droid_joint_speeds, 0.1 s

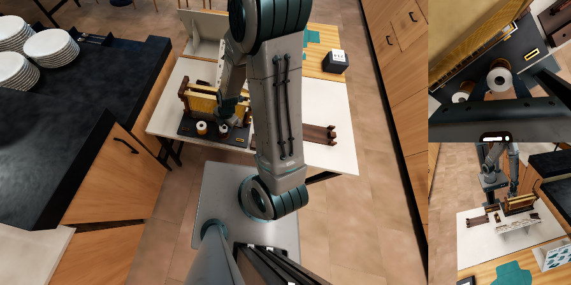R joints -31 33 -4 133 6 14 56, 380 162 906, 0 -1 -100, -57 -82 0, 50. Torso joints 611. Base. Head 8 66. Camera -17 159 1599, 40 6 -91, 14 -99 0

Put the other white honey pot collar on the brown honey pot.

[-0.02, 0.06, 0.00, -0.03, 0.01, -0.02, 0.01, 0.60, 0.000, 0.000, 0.000, 0.00, 0.00, 0.00]
